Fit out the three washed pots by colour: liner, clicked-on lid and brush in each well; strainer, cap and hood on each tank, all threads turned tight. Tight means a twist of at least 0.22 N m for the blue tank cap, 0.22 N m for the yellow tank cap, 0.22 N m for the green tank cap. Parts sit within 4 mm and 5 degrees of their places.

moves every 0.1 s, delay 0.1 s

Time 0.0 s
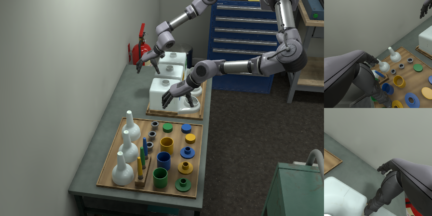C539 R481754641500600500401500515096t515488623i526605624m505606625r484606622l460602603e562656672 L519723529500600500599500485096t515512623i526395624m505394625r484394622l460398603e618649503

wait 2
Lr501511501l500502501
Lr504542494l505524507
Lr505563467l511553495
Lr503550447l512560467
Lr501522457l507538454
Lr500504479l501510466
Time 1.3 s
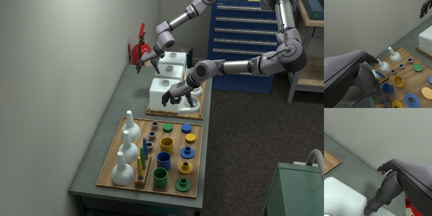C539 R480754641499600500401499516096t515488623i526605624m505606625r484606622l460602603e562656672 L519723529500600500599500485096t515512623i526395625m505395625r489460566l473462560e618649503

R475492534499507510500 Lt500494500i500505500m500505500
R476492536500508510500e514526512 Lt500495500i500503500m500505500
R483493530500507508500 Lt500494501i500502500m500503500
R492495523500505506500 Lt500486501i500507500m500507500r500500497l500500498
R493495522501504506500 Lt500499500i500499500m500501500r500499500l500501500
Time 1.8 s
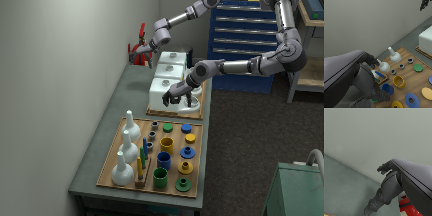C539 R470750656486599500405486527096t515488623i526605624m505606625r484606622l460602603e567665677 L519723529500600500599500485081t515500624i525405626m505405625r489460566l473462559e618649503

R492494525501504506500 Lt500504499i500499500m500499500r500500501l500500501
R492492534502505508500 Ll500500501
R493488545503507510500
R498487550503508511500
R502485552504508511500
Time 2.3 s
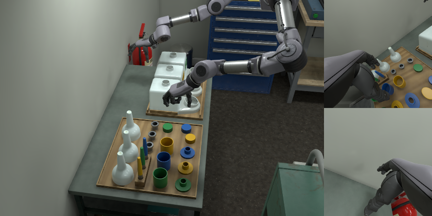C539 R465746672473596504410474534096t515488623i526605624m505606625r484606622l460602603e574675681 L519723529500600500599500485079t515500624i525406626m505406625r489460566l473462560e618649503

R508485550505507511500
R512485548505506510500
R517484547506506509500
R521483546507505509500
R526482543507505509500
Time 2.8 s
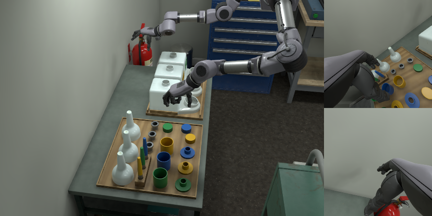C539 R469738698458589516421455542096t515488623i526605624m505606625r484606622l460602603e589687688 L519723529500600500599500485080t515500624i525406626m505406625r489460566l473462559e618649503

R530482541507504508500
R533481537508503507500
R535481534509502507500
R539480529509502506500
R542480525509501506500
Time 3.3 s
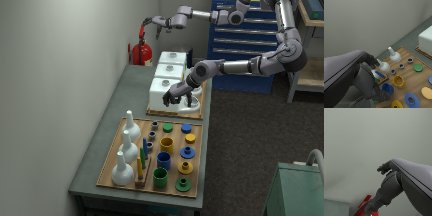C539 R484727719447579530431439539096t515488623i526605624m505606625r484606622l460602603e609696696 L519723529500600500599500485080t515500624i525406626m505406625r489460566l473462559e618649503

R546480521509500505500
R547482517510498504500
R548483511510497502500
R550484507509496501500
R553486502509495500500
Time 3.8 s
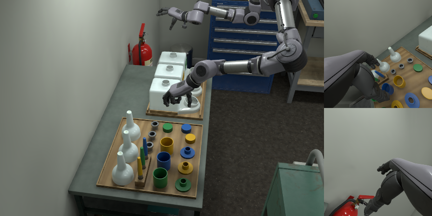C539 R507717729440569541436428527096t515488623i526605624m505606625r484606622l460602603e634699705 L519723529500600500599500485080t515500624i525406626m505406625r489460566l473462559e618649503

R552490498509494499500
R553495493508493497500
R552498491507493495500
R552503489506492493500
R551507488505492491500
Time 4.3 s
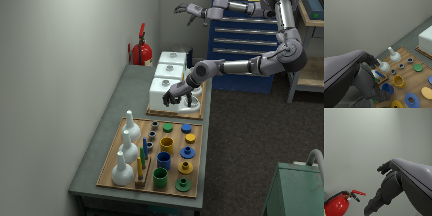C539 R534712728438565544431428509096t515488623i526605624m505606625r484606622l460602603e663692715 L519723529500600500599500485080t515500624i525406626m505406625r489460566l473462559e618649503

R551512488505492490500
R550516490504492489500
R549520491503493488500
R545521493503494488500
R536518495502495489500
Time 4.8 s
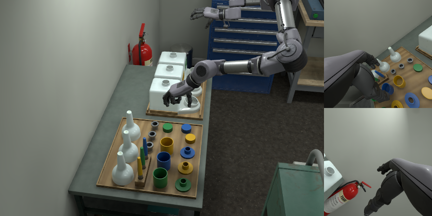C539 R560718722444572541420441493096t515488623i526605624m505606625r484606622l460602603e684676725 L520723529500600500599500485080t515500624i525406626m505406625r489460566l473462559e618649502

R524513498501497492500
R511506500
hold
R500500500
hold
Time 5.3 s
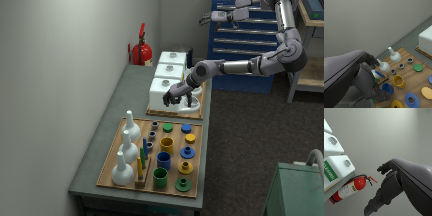C539 R572724721450577540414451488096t515488623i526605624m505606625r484606622l460602603e690669729 L519723529500600500599500485080t515500624i525406626m505406625r489460566l473462559e618649503

B500501500
B497510500
B493521500
R500501498500499500500 B491529500
B493524500
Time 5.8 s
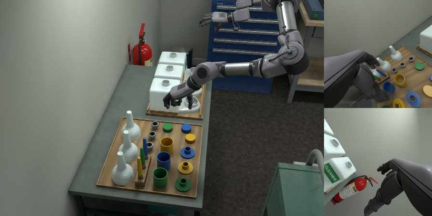C539 R572724715450577540414451488096t515488623i526605624m505606625r484606622l460602603e691669725 L520723523500600500599500485080t515500624i525406626m505406625r489460566l473462559e619650499

B497513500
hold
hold
hold
hold
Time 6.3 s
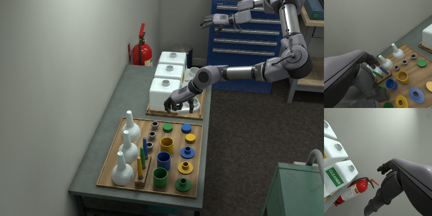C539 R573724710450577540414451487096t515488623i526605624m505606625r484606622l460602603e691668719 L521723518500600500599500485080t515500624i525406626m505406625r489460566l473462559e620649492

hold
R500501500 L500501500
R500506500e500506500 L500506500e500506500
R500513500e500514500 L500513500e500513499
R500521500e500521499 L500521500e501522501
R500526500e500524495 L500527500e503532505
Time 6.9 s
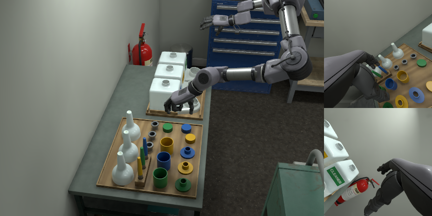C539 R573727710450577540414451487096t515488623i526605624m505606625r484606622l460602603e691671719 L521726518500600500599500485080t515500624i525406626m505406625r489460566l473462559e620652492

R500526500e500524496 L500527500e503532505
R500525500e500523498 L500525500e501527503
R500522500e500522500 L499521500e500522500
R500521500e500521501 L500521500e500520499
R500521500e500522501 L500522500e500521499
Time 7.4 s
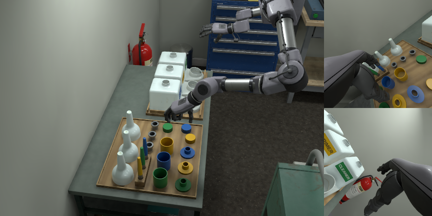C539 R573740710450577540414451487096t515488623i526605624m505606625r484606622l460602603e691683717 L521739518500600500599500485080t515500624i525406626m505406625r489460566l473462559e621667494

R500519500e500520503 L500519500e499517498
R500515500e500518506 L500515500e496508494
R500507500e500509506 Le496500494
hold
hold
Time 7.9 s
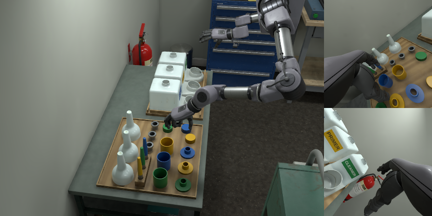C539 R573748710450577540414451487096t515488623i526605624m505606625r484606622l460602603e691692719 L521747518500600500599500485080t515500624i525406626m505406625r489460566l473462559e620673492

hold
hold
L495506493500497500500
L490513485500493500500
L487518481500487500500
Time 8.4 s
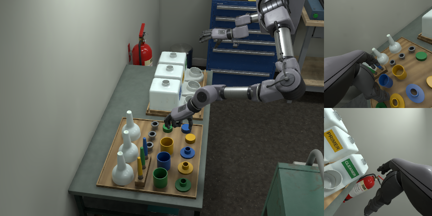C539 R573748710450577540414451487096t515488623i526605624m505606625r484606622l460602603e691692719 L520748517500600500599500486080t515500624i525406626m505406625r489460566l473462559e620675493

L486519479500483500500
L485521478500480500500
L485521478499479500500
L486521477499479500500
L486520477499480500500
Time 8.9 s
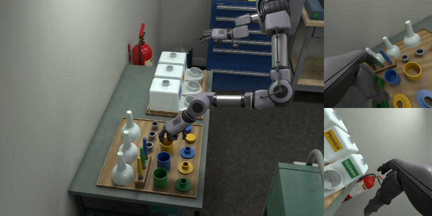C539 R573748710450577540414451487096t515488623i526605624m505606625r484606622l460602603e691692719 L513758506500600501599499515080t515500624i525406626m505406625r489460566l473462559e618695506

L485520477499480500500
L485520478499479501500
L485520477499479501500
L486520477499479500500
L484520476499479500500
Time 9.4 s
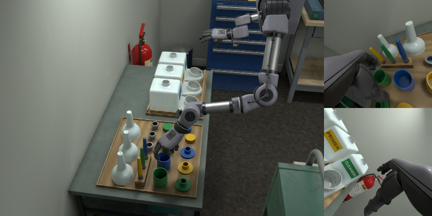C539 R573748710450577540414451487096t515488623i526605624m505606625r484606622l460602603e691692719 L506768495500600501587500549080t515500624i525406626m505406625r489460566l473462559e607706519

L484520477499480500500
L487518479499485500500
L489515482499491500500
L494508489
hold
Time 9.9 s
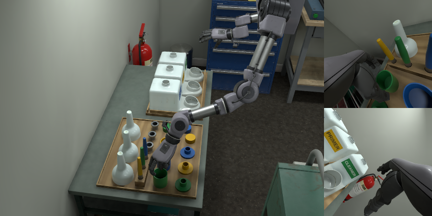C539 R573748710450577540414451487096t515488623i526605624m505606625r484606622l460602603e691692719 L499777485500600501570499571080t515500624i525406626m505406625r489460566l473462559e590707529

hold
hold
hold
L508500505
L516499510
